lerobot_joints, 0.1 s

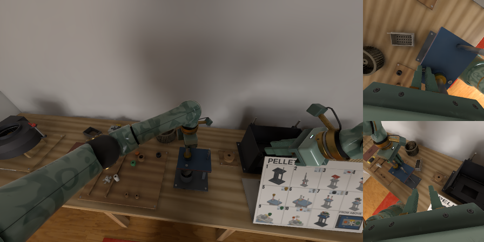R joints 57 80 -57 133 94 -60 -155, 412 -245 349, 46 45 -76, 70 -71 0, 27. L joints 63 6 -66 71 95 -119 -159, 497 19 194, 0 0 -100, -97 -25 0, 10. Torso joints 421. Base. Camera 122 8 699, 73 8 -67, 11 -99 0
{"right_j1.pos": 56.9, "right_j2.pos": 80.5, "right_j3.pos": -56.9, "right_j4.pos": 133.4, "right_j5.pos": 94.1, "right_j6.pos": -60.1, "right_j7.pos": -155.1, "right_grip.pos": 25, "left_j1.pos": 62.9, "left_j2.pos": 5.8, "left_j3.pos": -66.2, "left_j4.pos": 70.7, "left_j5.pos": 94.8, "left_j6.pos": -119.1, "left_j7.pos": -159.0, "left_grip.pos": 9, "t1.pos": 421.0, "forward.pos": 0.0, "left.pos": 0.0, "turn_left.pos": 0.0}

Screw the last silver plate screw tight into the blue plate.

{"right_j1.pos": 56.9, "right_j2.pos": 80.2, "right_j3.pos": -56.9, "right_j4.pos": 133.2, "right_j5.pos": 94.2, "right_j6.pos": -60.3, "right_j7.pos": -155.1, "right_grip.pos": 25, "left_j1.pos": 62.6, "left_j2.pos": 5.7, "left_j3.pos": -66.1, "left_j4.pos": 70.1, "left_j5.pos": 94.0, "left_j6.pos": -118.5, "left_j7.pos": -160.4, "left_grip.pos": 22, "t1.pos": 420.8, "forward.pos": 0.0, "left.pos": 0.0, "turn_left.pos": 0.0}
